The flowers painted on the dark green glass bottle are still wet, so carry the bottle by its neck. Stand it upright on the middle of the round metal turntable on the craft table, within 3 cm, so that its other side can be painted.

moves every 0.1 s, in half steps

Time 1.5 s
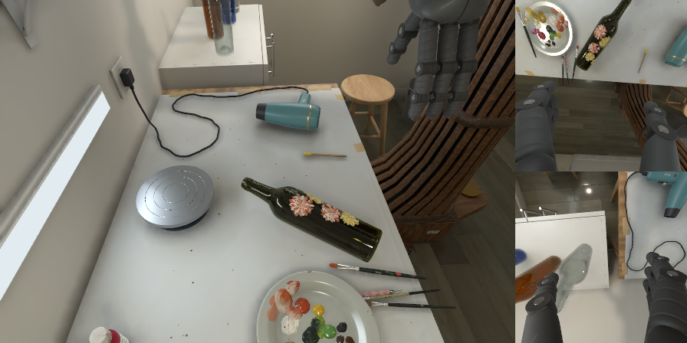C547 R476553518500600500503500400126t500425645i523574647m500574647r477574647e558520520 L555556345500600500498500600126t500576645i523426647m500426647r477426647e630471314

Lt500499500i500501500m500501500r500501500
L499504499500502503500t500491500i500509500m500509500r500509500e503518500
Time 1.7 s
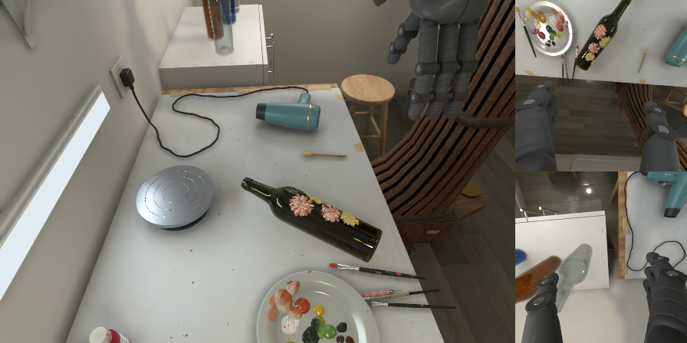C547 R476553518500600500503500400126t500425645i523574647m500574647r477574647e558520520 L555556345500600500498500600126t500575645i523427647m500427647r477427647e630471314

L494514497501506504500t500488500i500512500m500512500r500512500e516548502
L489524497501508507500t500489500i500511500m500511500r500511500e527590507
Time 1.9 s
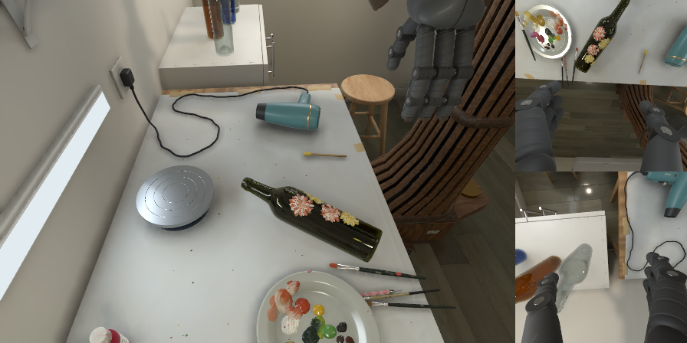C547 R476553518500600500503500400126t500425645i523574647m500574647r477574647e558520520 L554558345498600500501500600113t500567645i523436647m500436647r477436647e632476314

R501498499 L483530497501508510500t500491500i500511500m500511500r500511500
L479532498501510510500t500493500i500511500m500511500r500511500
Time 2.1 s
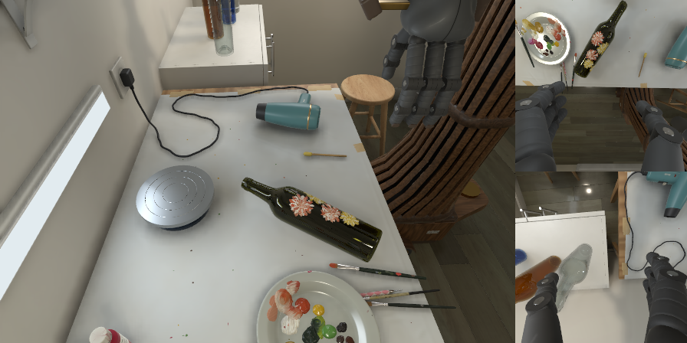C547 R476553518500600500503500400126t500425645i523574647m500574647r477574647e558520520 L552562344494600501504499600103t500562646i523441647m500441647r477441647e635487315

L477532500500510508500t500494500i500511500m500511500r500511500
L472538502497510508500t500494500i500511500m500511500r500511500
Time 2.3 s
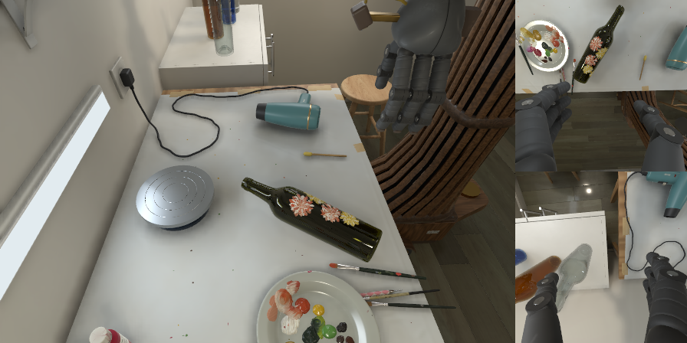C547 R476553518500600500503500400126t500425645i523574647m500574647r477574647e558520520 L549566344491600502508499600093t500559646i523448647m500448647r477448647e636499318

L466544505496512510500t500493500i500504500m500504500r500504500
L463546505496512510500t500492499i500504500m500504500r500504500
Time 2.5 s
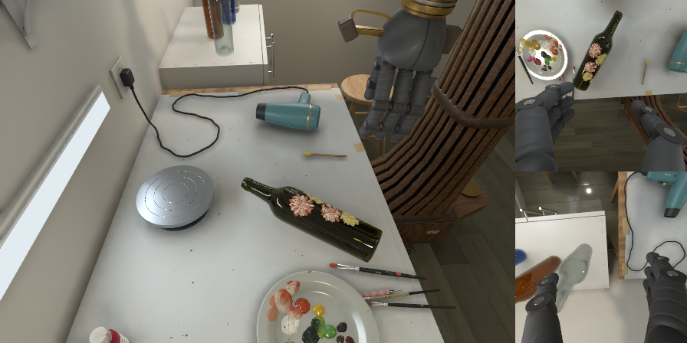C547 R476553518500600500503500400126t500425645i523574647m500574647r477574647e558520520 L545571345488599501513501599087t500556646i523452647m500452647r477452647e636512323

L459548507496512507500t500491499i500503500m500503500r500503500
L450556512494512506500t500501500i500501500m500501500r500501500
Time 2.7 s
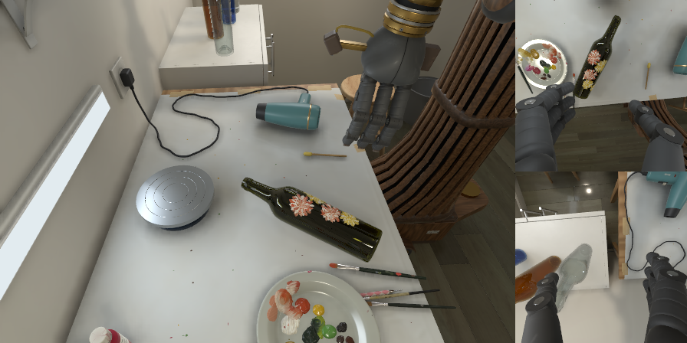C547 R476553518500600500503500400126t500425645i523574647m500574647r477574647e558520520 L540577346485599500517502598080t500551645i523453647m500453647r477453647e634523330

L443560516493512507500t500494501i500506500m500506500r500506500
L435564522489514506500t500497500i500502500m500502500r500502500
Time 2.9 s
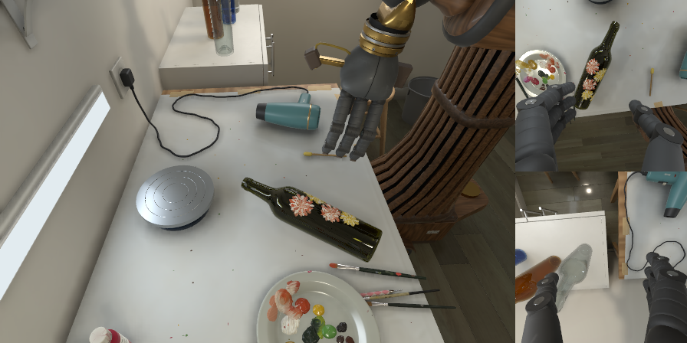C547 R476553518500600500503500400126t500425645i523574647m500574647r477574647e558520520 L533584348483599498522506597079t500551646i523455647m500455647r477455647e630535340

L428568526486516503500t500495500
L423570530486518500500t500493499i500503500m500503500r500503500
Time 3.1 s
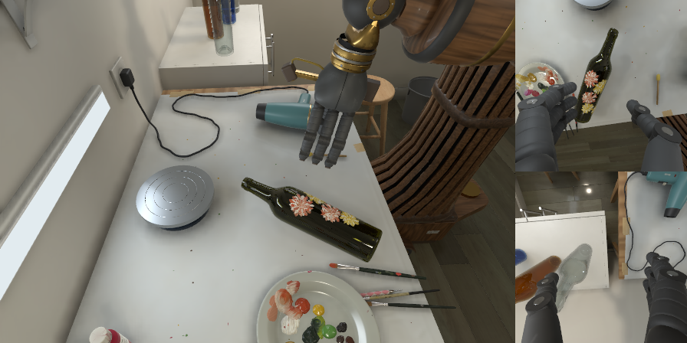C547 R476553518500600500503500400126t500425645i523574647m500574647r477574647e558520520 L525591351483598494528510595075t500548645i523456647m500456647r477456647e622544353

L422570532484520498500t500499500i500499500m500499500r500499500
L422566532482520498500t500496500i500502500m500502500r500502500
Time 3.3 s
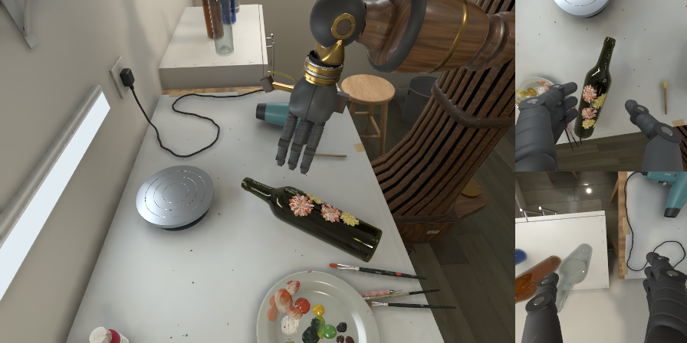C547 R476553518500600500503500400126t500425645i523574647m500574647r477574647e558520520 L516599354484598490536515592072t500546645i523457647m500457647r477457647e613549365

L425562532482522498500t500501500i500498500m500498500r500498500
L437552530483520497500
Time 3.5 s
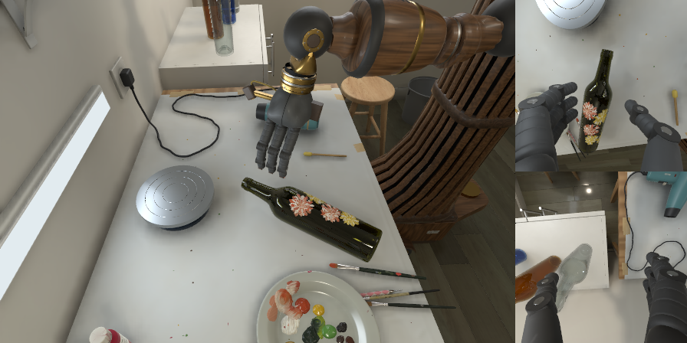C547 R476553518500600500503500400126t500425645i523574647m500574647r477574647e558520520 L508606358484598485544520588072t500546645i523456647m500456647r477456647e605550375

L452542525486518497500
L466528517490514498500
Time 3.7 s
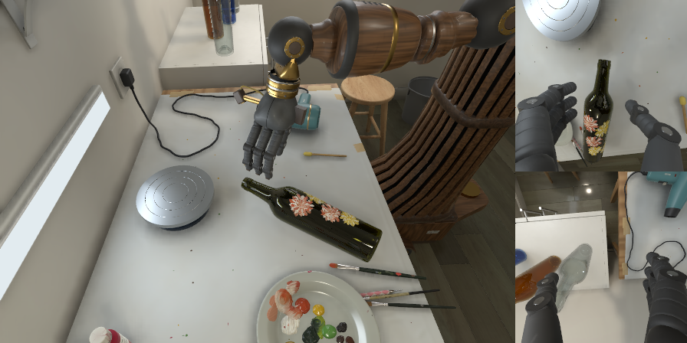C547 R476553518500600500503500400126t500425645i523574647m500574647r477574647e558520520 L503610361485597482550523583073t500546645i523455647m500455647r477455647e599549381

L480516508492508500500
L491508503
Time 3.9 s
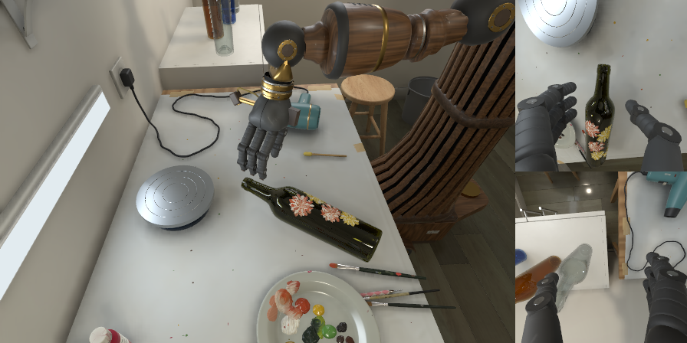C547 R476553518500600500503500400126t500425645i523574647m500574647r477574647e558520520 L502612361485597480552526582074t500547645i523455647m500455647r477455647e596549383

hold
hold
L501498499500500500500
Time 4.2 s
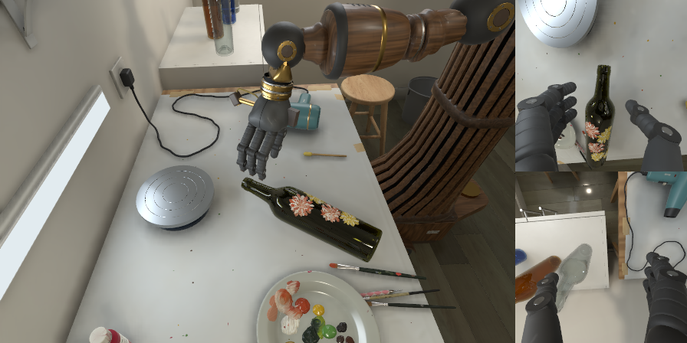C547 R476553518500600500503500400126t500425645i523574647m500574647r477574647e558520520 L501612361484597479552526582074t500547645i523455647m500455647r477455647e596549384

hold
L500502500t500493500i500507500m500507500r500507500
L499508499t500489500i500512500m500512500r500512500
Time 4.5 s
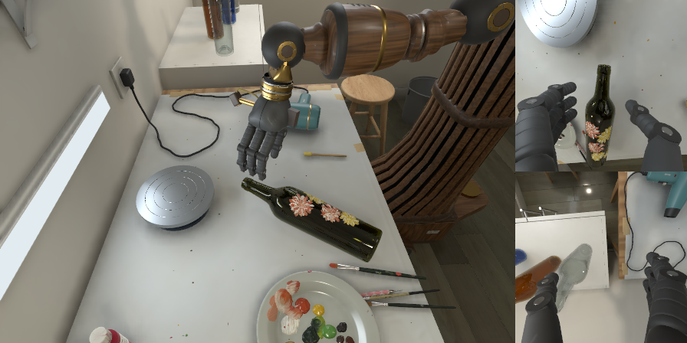C547 R476553518500600500503500400126t500425645i523574647m500574647r477574647e558520520 L501612361484597479552526582073t500546645i523456647m500456647r477456647e595549384

L496520499t500489500
L492536497t500499500i500501500m500501500r500501500
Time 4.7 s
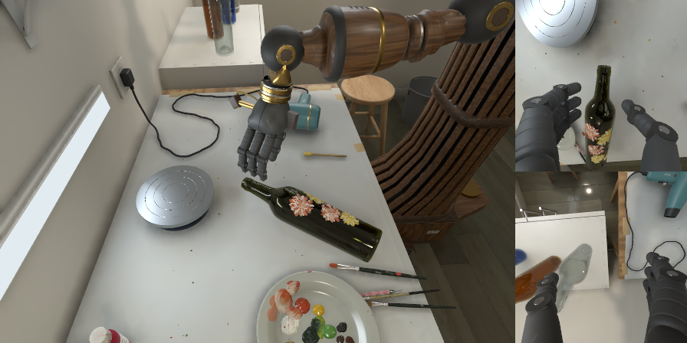C547 R476553518500600500503500400126t500425645i523574647m500574647r477574647e558520520 L501614361484597479552526582057t500539645i523464647m500464647r477464647e595548384

L489550494t500491498i500505499m500505499r500505499
L489558491t500495500i500504500m500504500r500504500
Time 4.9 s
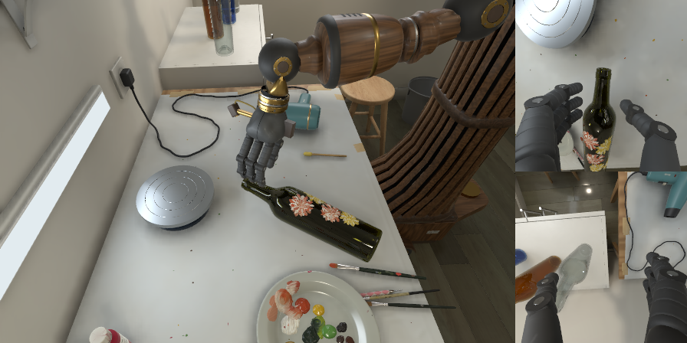C547 R476553518500600500503500400126t500425645i523574647m500574647r477574647e558520520 L500620360485597479552526582056t500538645i523464647m500464647r477464647e592547385

L489556491t500490498i500506499m500506499r500506499
L492548491t500499500i500502500m500502500r500502500
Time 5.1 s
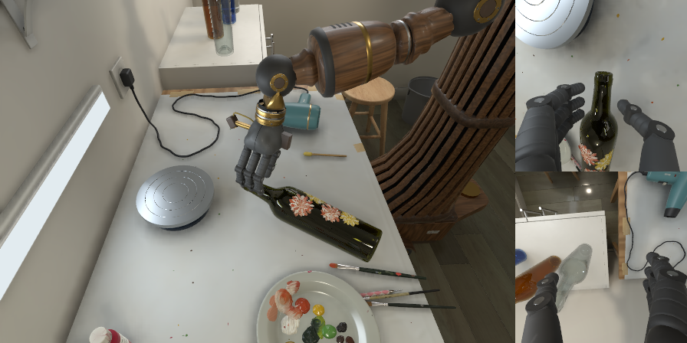C547 R476553518500600500503500400126t500425645i523574647m500574647r477574647e558520520 L498626359485597479552526582047t500533645i523468647m500468647r477468647e588545385

L494536494t500494499i500503499m500503499r500503499
L497522497t500502500i500500501m500500501r500500501
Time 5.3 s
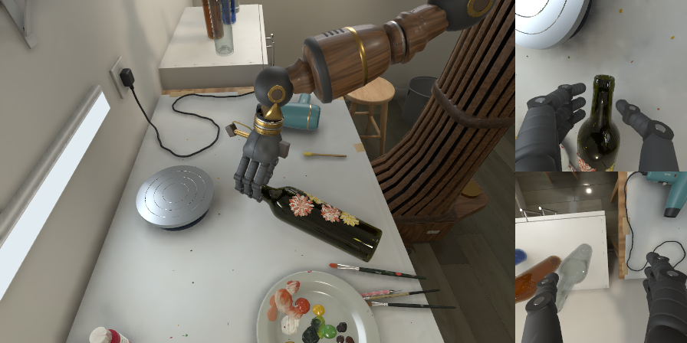C547 R476553518500600500503500400126t500425645i523574647m500574647r477574647e558520520 L498631359485597479552526582044t500531644i523469646m500469646r477469646e585543385

L499510499
Lt500502501i500499501m500499501r500499501
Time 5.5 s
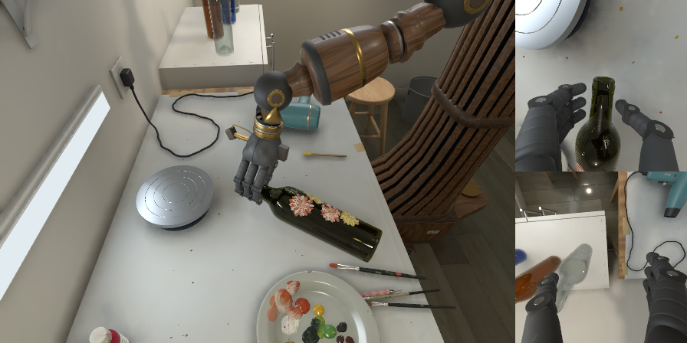C547 R476553518500600500503500400126t500425645i523574647m500574647r477574647e558520520 L497632358484597479552526582044t500531644i523469647m500469647r477469647e584542386

hold
hold
L499496501t500497500i500504499m500504499r500504499
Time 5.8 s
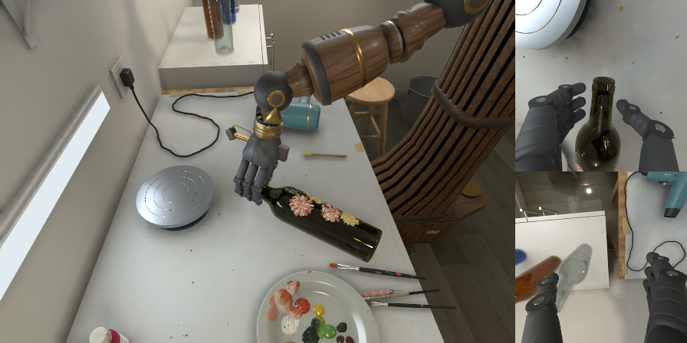C547 R476553518500600500503500400126t500425645i523574647m500574647r477574647e558520520 L497632358484597479552526582046t500532645i523469647m500469647r477469647e584542386

L496494501t500495500i500506499m500506499r500506499
Lt500495500i500506500m500506500r500506500
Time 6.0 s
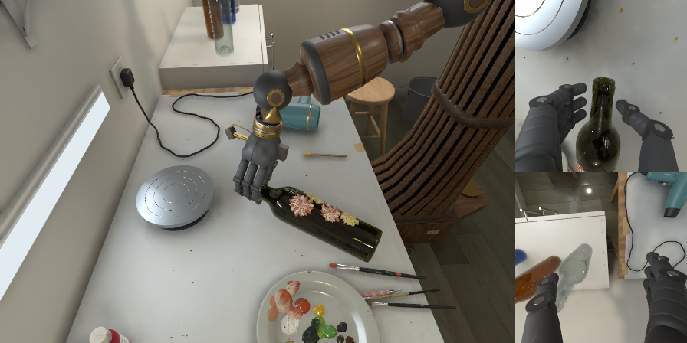C547 R476553518500600500503500400126t500425645i523574647m500574647r477574647e558520520 L497632359484597479552526582042t500531645i523471646m500471646r477471646e583541386

Lt500495500i500505500m500505500r500505500
Lt500495500i500504500m500504500r500504500
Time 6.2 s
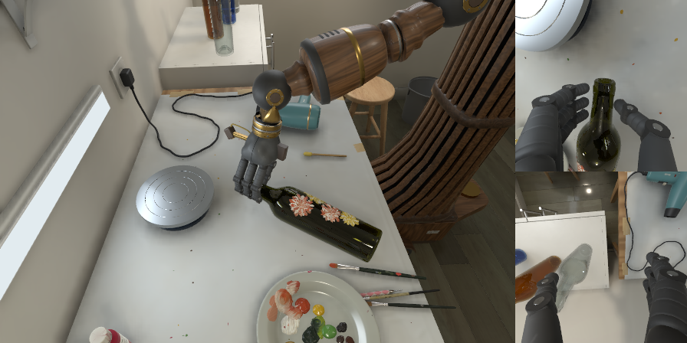C547 R476553518500600500503500400126t500425645i523574647m500574647r477574647e558520520 L497632359484597479552526582036t500528645i523475647m500475647r477475647e583541386

Lt500495500i500505500m500505500r500505500
Lt500501500i500505500m500505500r500505500
